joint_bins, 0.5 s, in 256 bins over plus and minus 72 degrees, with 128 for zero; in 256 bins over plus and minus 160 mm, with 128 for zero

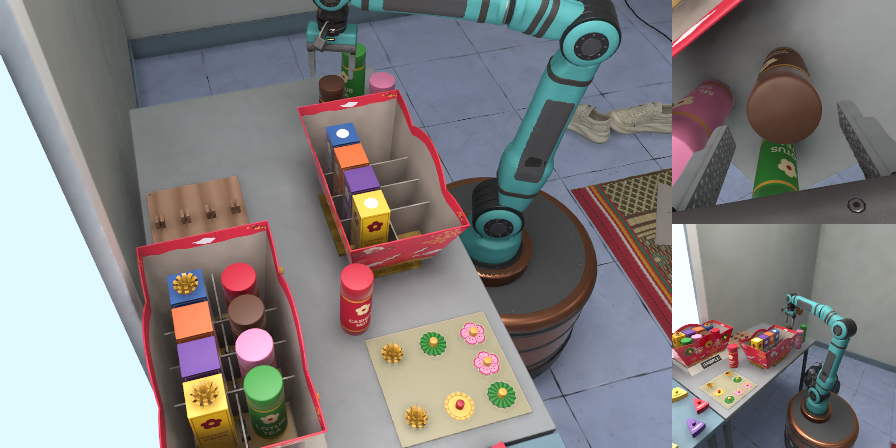R joints 43 -12 100 0 91 88, 405 -318 188, 1 0 -100, 75 -66 0, 79. Base. Camera 1160 734 1188, -38 -51 -77, -81 59 1

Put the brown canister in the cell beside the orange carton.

128 128 135 128 122 128 182 128 128 128
